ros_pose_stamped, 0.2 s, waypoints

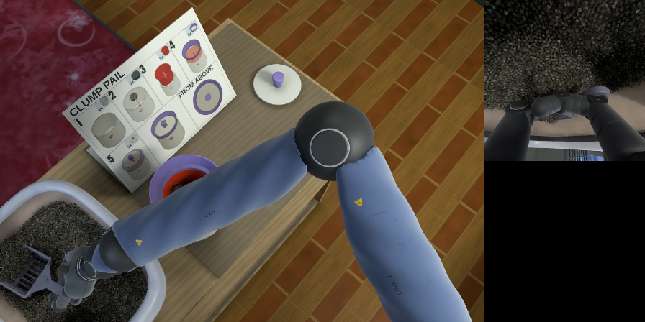R 847 192 68, 35 49 -80, -81 59 1, 0, tips 0 -3 165, 15 -26 118, -15 32 178. Base. Camera 444 -28 1173, 30 -26 -92, -65 -76 0
pose: {position: {x: 0.8471, y: 0.1917, z: 0.0677}, orientation: {x: -0.429, y: 0.845, z: 0.149, w: 0.281}}
gripper: {position: 0.0000}
thumb: {thumb_x: 0.0000, thumb_y: -0.0031, thumb_z: 0.1650}
index: {index_x: 0.0152, index_y: -0.0259, index_z: 0.1185}
middle: {middle_x: -0.0152, middle_y: 0.0319, middle_z: 0.1780}
base: {forward: 0.0000, left: 0.0000, turn_left: 0.000}

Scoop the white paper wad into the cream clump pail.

pose: {position: {x: 0.8544, y: 0.1962, z: 0.0603}, orientation: {x: -0.417, y: 0.824, z: 0.132, w: 0.360}}
thumb: {thumb_x: 0.0000, thumb_y: 0.0028, thumb_z: 0.1620}
index: {index_x: 0.0152, index_y: -0.0249, index_z: 0.1195}
middle: {middle_x: -0.0152, middle_y: 0.0155, middle_z: 0.1731}
base: {forward: 0.0000, left: 0.0002, turn_left: 0.000}
